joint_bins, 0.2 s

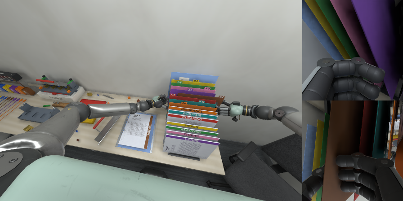R joints 53 68 -70 77 -34 44 -47, 605 -336 243, 37 81 -45, -91 42 1, 11, tips 0 -42 145, 23 -13 126, 0 -13 126, -23 -13 126. L joints 54 33 -93 83 11 -6 133, 672 -24 178, 65 -70 -31, -76 -55 -34, 55, tips 0 94 134, 23 22 98, 0 22 98, -23 22 98. Torso joints 855. Base. Head 10 50. Camera 131 12 797, 63 11 -77, 17 -98 0

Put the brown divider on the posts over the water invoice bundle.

128 128 128 128 128 128 128 0 128 143 128 128 128 128 128 128 128 128 128 128 128 128 128 128 128 128 128 104 128 127 128 128 128 128 128 128 128 128 128 128 128 128 128 128 128 128
